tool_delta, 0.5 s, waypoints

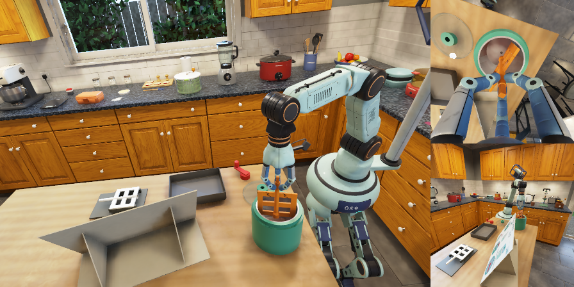R 146 509 590, 1 100 -1, -20 -1 -98, 9, tips 0 -13 146, 10 6 146, -11 6 146. Base. Camera 742, -5 51 86, 100 9 0

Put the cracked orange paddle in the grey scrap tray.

R501500441500500500491t500510495i487492492m513493492 B500500500
